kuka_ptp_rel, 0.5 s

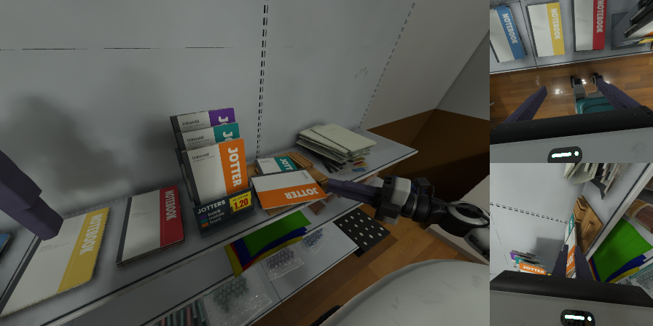R joints 123 147 -123 117 -48 47 8, 349 -459 54, 90 38 -21, -15 -18 -97, 16. L joints 149 39 -109 107 -43 98 -117, 334 166 263, 0 0 -100, 0 -100 0, 128. Torso joints 392. Base. Head -28 36. Camera 147 -41 416, 71 -38 -59, -47 -88 0

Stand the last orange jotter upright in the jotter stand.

R: PTP_REL {A1 -5.73, A2 -0.53, A3 -12.66, A4 -3.90, A5 34.33, A6 -6.44, A7 -33.13}
L: PTP_REL {A1 -0.03, A2 0.09, A3 -0.03, A4 0.21, A5 -0.06, A6 -0.13, A7 0.06}
SET_torso({t1 1.0})
